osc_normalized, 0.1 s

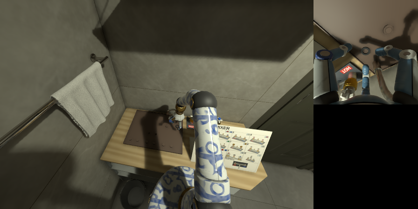R 580 95 63, -1 1 -100, 94 35 0, 57, tips 0 -46 146, 28 16 135, -27 16 134. Base. Camera 20 166 833, 70 13 -71, 18 -98 0

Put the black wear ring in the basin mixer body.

[0.000, 0.000, 0.000, 0.000, 0.000, 0.000, 0.34, 0.000, 0.020, -0.023, -0.015, -0.011, -0.008, 0.009, -0.007, -0.001, 0.000, 0.000, 0.000]
